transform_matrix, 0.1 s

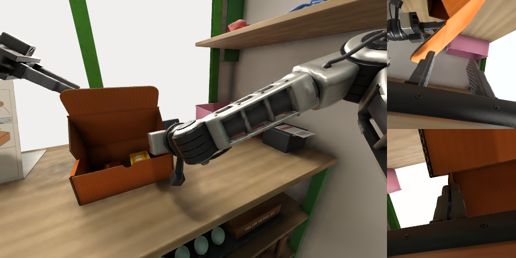R 532 -121 110, 94 6 -33, -7 100 -2, 2. L 553 72 252, 6 -81 -58, 100 7 1, 53. Base. Head -24 21. Camera 125 -38 291, 85 -38 -36, -41 -91 0
right matrix: -0.328 -0.073 0.942 0.532 -0.038 0.997 0.064 -0.121 -0.944 -0.015 -0.330 0.110; gripper: 0.002
left matrix: -0.037 0.997 0.064 0.553 0.575 0.074 -0.815 0.072 -0.817 0.007 -0.576 0.252; gripper: 0.053
base: 0.000 0.000 0.000
head: -0.417 0.366

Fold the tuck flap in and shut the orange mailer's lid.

right matrix: -0.322 -0.071 0.944 0.532 -0.038 0.997 0.062 -0.121 -0.946 -0.015 -0.324 0.111; gripper: 0.000
left matrix: -0.021 0.999 0.040 0.556 0.575 0.045 -0.817 0.045 -0.818 0.006 -0.575 0.252
head: -0.415 0.366
